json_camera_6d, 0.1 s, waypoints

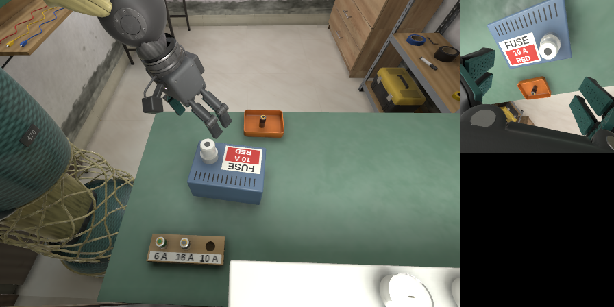R -60 -78 469, 30 47 83, -71 -47 52, 112. Camera 599, -3 -56 -83
{"arm": {"position": [-0.060, -0.078, 0.469], "rotation": [-0.635, 0.747, -0.198, -0.714, -0.468, 0.521], "gripper": 0.112}}

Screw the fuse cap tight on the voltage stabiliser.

{"done": true}
